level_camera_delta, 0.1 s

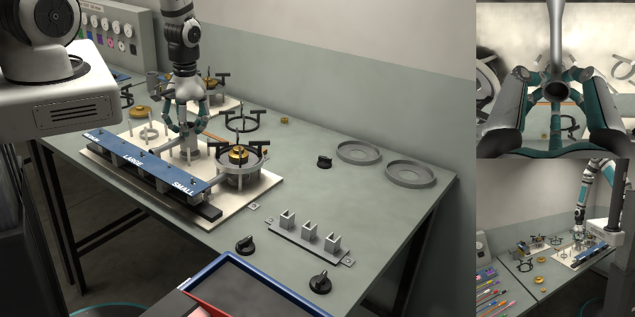R -132 499 1001, -1 100 0, 9 0 100, 42, tips 0 -28 146, 28 -9 146, 17 24 146, -17 23 146, -26 -9 146. Base. Camera 589, 0 51 86, 100 0 0

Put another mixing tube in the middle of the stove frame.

R501506500500501500485t500516493i479506489m485482489r514481489l522507488 B500500500
